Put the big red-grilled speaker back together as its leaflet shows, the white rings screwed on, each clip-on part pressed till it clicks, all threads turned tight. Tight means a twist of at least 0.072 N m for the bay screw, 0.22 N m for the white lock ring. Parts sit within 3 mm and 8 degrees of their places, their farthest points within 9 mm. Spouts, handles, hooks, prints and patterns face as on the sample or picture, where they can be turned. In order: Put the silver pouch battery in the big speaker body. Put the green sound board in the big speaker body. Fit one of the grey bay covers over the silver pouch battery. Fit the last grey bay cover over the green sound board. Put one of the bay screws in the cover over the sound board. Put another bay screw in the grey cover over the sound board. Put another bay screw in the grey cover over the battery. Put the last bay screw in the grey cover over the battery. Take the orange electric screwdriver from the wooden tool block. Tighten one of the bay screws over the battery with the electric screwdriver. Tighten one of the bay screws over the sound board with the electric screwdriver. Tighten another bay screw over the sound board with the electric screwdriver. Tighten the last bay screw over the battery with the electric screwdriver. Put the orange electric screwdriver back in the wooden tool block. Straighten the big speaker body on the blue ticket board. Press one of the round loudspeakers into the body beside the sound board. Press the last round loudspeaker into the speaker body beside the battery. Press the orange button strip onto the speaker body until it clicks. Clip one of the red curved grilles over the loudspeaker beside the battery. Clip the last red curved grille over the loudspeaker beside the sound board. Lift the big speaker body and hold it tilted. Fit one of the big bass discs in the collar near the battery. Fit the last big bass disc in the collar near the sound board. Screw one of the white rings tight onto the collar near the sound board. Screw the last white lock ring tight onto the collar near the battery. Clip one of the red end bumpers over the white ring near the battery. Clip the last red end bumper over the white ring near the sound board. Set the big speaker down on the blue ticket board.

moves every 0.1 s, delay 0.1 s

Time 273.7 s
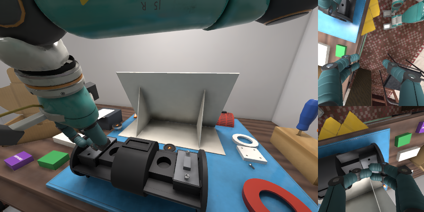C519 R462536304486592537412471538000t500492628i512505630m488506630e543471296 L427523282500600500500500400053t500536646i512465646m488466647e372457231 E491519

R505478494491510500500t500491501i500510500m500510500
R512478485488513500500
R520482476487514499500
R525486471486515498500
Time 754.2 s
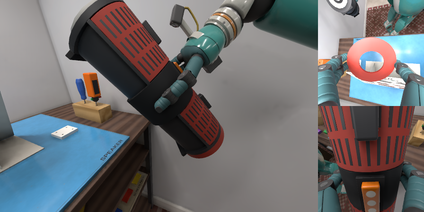C523 R501514306429570488484501599104t500439646i512560647m488560647e604500280 L405477290550586508462530412101t500561646i512443647m488443647e369447214 E491523

L555503510507509493500
L556500510508509493500
L556499510508509494500
L555500509508509494500e505504522
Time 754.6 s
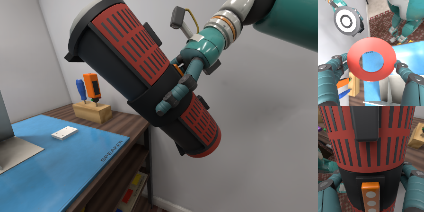C523 R501515306429569488484501599104t500439646i512560647m488560647e604500280 L430477294560580508454543422101t500561646i512443647m488443647e371450223 E491523

L555500509509509494500e507503524
L553500509509508494500e508506526
L545497508508507495500e509505523
L536500506506506496500e508505520
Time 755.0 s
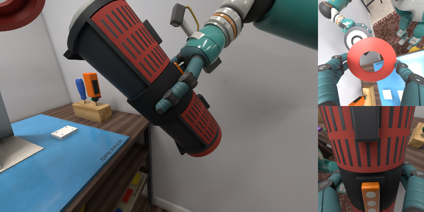C523 R501514306429569488484501599104t500439646i512560647m488560647e604500281 L455476299567573510448556435101t500561646i512443647m488443647e375451234 E491523

R501497499501500499500 L526500504505504497500
L517502502502502498500
L508498500501501499500
hold
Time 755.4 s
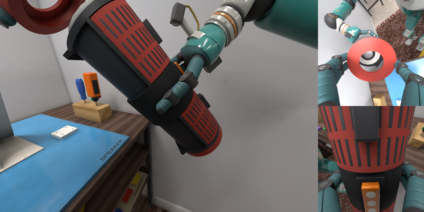C523 R501514306429570488484500599104t500439646i512560647m488560647e605499281 L465477300570570510447561441101t500561646i512443647m488443647e377452239 E491523

hold
hold
hold
L500500500 B500500501
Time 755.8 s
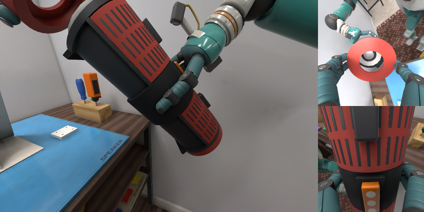C523 R501514306430570488484500599104t500439646i512560647m488560647e605500281 L465476300570570510447561441101t500561646i512443647m488443647e377452239 E491523

B500500506
R500497500 B500500516
B500500528
B501500539
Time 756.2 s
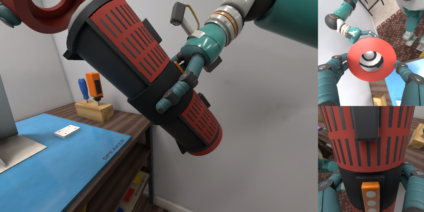C523 R501514306429570488484500599104t500439646i512560647m488560647e604500281 L465477301570570510447561441101t500561646i512443647m488443647e377452239 E491523

B501501549
B500501558
B500501565
B501500570
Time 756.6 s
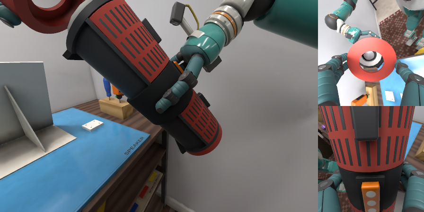C523 R501514306430570488484500599104t500439646i512560647m488560647e602499284 L465477301570570510447561441101t500561646i512443647m488443647e376452235 E491523

B501500574
B501500576
B501501576
B501501574
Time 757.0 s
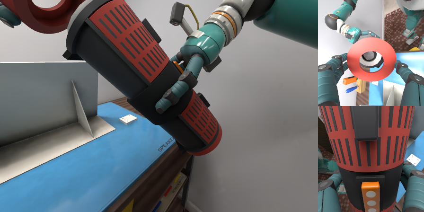C523 R501514306430570488484500599104t500439646i512560647m488560647e604499281 L465477301570570510447561441101t500561646i512443647m488443647e377452238 E491523

B500501571
R501497500500500500500 B500500566
R502497499 B501500559
B501500550
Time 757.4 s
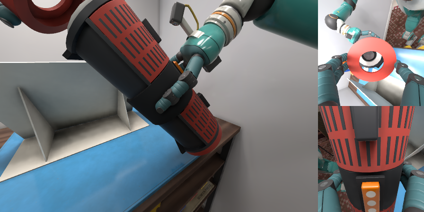C523 R501514306429570488484500599104t500439646i512560647m488560647e603500283 L465477301570570510447561441101t500561646i512443647m488443647e376452236 E491523

B500501541
B500501531
B500500520
B500500508
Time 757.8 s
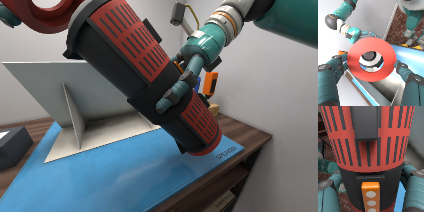C523 R501514306429570488484500599104t500439646i512560647m488560647e604500282 L465477301570570510447561441101t500561646i512443647m488443647e377452238 E491523

hold
hold
hold
hold
